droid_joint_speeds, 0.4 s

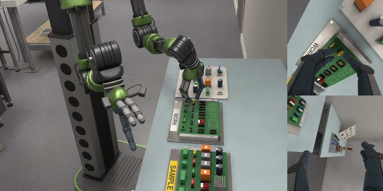R joints 44 6 129 0 -109 -1, 461 -582 257, 67 -62 -41, 30 -28 91, 126, tips 0 -75 146, 12 74 147, -12 74 147. L joints -43 17 90 -34 -105 -94, 473 -84 58, -4 -13 -99, 62 78 -13, 27, tips 0 30 149, 12 -14 147, -12 -14 146. Torso joints 693. Base. Camera 774 -1139 787, -37 75 -54, 91 40 -8

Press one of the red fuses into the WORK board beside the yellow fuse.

[0.00, 0.00, 0.00, 0.00, 0.00, 0.00, 0.00, 0.000, 0.000, 0.000, 0.000, 0.000, 0.000, 0.000, 0.000, 0.000, 0.18, -0.09, 0.53, -0.06, -0.27, -0.41, 0.90, 0.000, -0.039, -0.008, 0.000, 0.000, 0.000, 0.000, 0.000, 0.000, 0.001, 0.000, 0.000, 0.000]
